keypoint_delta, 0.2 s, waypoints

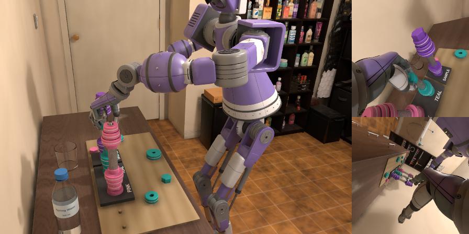R -161 473 1515, -80 15 -59, 59 0 -81, 96, tips 15 -12 123, 21 106 124, 4 106 125, -13 107 122. L -220 465 917, 1 100 0, 97 -1 -25, 29, tips 16 -25 125, 23 -68 125, 6 -69 125, -10 -41 57. Base. Camera 677, 1 42 91, 100 -3 0

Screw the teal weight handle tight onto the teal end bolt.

R500501499499497499501499500t500500500r500500500 L499500500482500493518500507t500486496i499507498m500507497r500500500 B499500500
